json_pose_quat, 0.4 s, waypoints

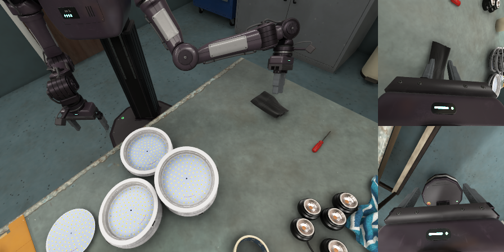R 396 -15 774, 0 0 -100, 0 -100 0, 110. L 281 710 830, 59 -7 -80, 61 -62 50, 32. Camera 877 455 1402, -60 -10 -79, -5 99 -9
{"right": {"position": [0.396, -0.015, 0.774], "rotation": [0.001, 1.000, 0.000, -0.001], "gripper": 0.110}, "left": {"position": [0.281, 0.710, 0.830], "rotation": [0.166, 0.858, 0.406, 0.267], "gripper": 0.032}}

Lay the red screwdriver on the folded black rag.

{"right": {"position": [0.396, -0.016, 0.774], "rotation": [0.000, 1.000, 0.000, -0.001]}, "left": {"position": [0.297, 0.688, 0.850], "rotation": [-0.046, 0.908, 0.340, 0.240]}}
